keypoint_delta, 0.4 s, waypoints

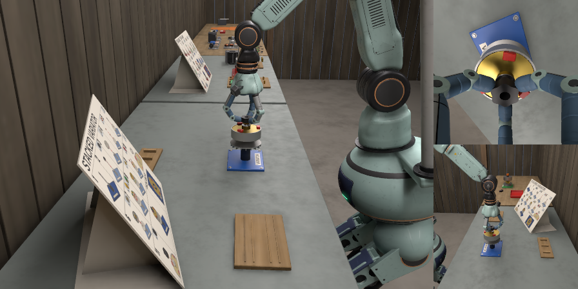R 87 383 1151, 1 100 0, -59 0 81, 28, tips 0 -23 132, 19 10 132, -19 10 132. Base. Camera 512, 0 37 93, 100 0 0

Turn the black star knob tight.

R500500501463500505538500491t500504498i494498497m507496496 B500500500
